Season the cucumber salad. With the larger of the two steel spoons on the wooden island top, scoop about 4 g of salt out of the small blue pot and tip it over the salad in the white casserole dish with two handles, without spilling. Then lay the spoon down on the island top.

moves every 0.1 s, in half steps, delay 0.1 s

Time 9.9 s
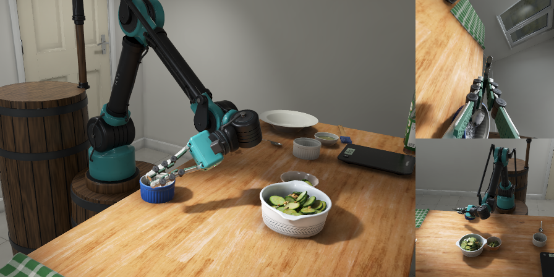C520 R473606464417538459446429545009

R518500509505492488500
R518500509505492488500
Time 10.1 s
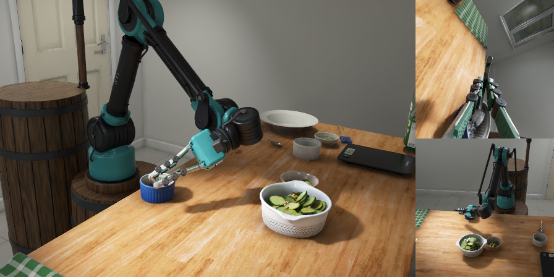C520 R475606465419541457442430542009

R517500507505492488500
R513502505505492488500
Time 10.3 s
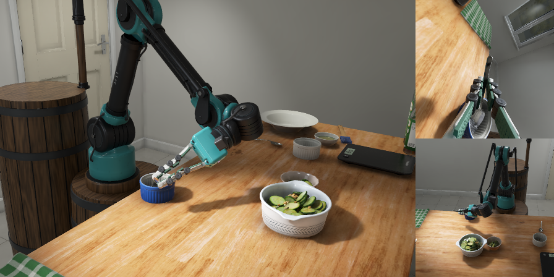C520 R477606465423545456438431538009

R511502504507490488500
R508500503506490486500
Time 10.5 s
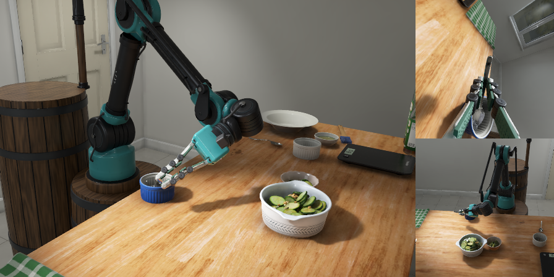C520 R479607465426550455434433535009

R506500504505490484500
R502500504507490483500
